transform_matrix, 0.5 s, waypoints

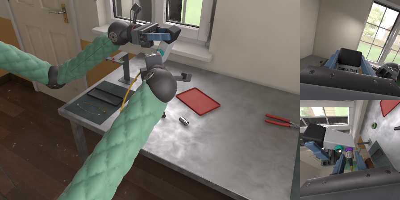R 848 51 1206, 8 98 -20, 15 -21 -97, 31. L 911 85 1290, 78 -60 17, -61 -79 7, 60. Camera 732 -644 1578, 12 79 -60, 99 -15 0
right matrix: 0.985 0.153 0.082 0.848 -0.049 -0.211 0.976 0.051 0.167 -0.965 -0.201 1.206; gripper: 0.031
left matrix: -0.092 -0.614 0.784 0.911 0.162 -0.786 -0.597 0.085 0.983 0.072 0.172 1.290; gripper: 0.060

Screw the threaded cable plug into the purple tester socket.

right matrix: 0.567 0.741 0.360 0.846 0.346 -0.611 0.712 0.051 0.747 -0.280 -0.603 1.208
left matrix: -0.091 -0.615 0.784 0.911 0.164 -0.785 -0.597 0.085 0.982 0.074 0.172 1.290; gripper: 0.050
